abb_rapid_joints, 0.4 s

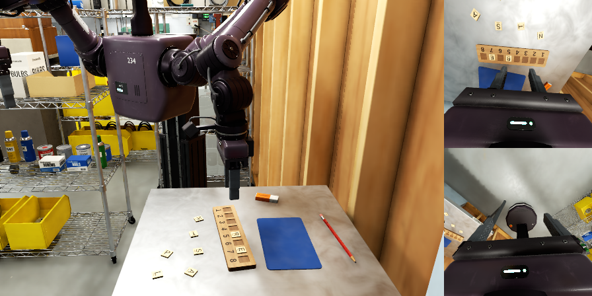R joints 141 -10 -133 62 -74 68 151, 531 14 1190, 0 0 -100, 0 -100 0, 110. L joints 13 132 -35 113 -57 30 59, 313 530 1013, 0 0 -100, -71 -70 0, 47. Torso joints 720. Camera 853 889 1361, -76 -54 -36, -58 82 -1
T_ROB_R: MoveAbsJ [141.3,-10.4,-133.1,61.9,-73.7,67.9,151.5], vmax, fine, tool0;
T_ROB_R: g_MoveTo 110.0;
T_ROB_L: MoveAbsJ [13.3,131.6,-34.9,112.9,-57.3,30.1,58.6], vmax, fine, tool0;
T_ROB_L: g_MoveTo 46.9;
Set_torso [720.2];

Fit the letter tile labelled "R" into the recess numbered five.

T_ROB_R: MoveAbsJ [141.2,-10.6,-133.1,61.7,-73.6,68.0,151.5], vmax, fine, tool0;
T_ROB_L: MoveAbsJ [18.6,133.2,-35.0,116.8,-60.9,31.0,59.0], vmax, fine, tool0;
T_ROB_L: g_MoveTo 78.9;
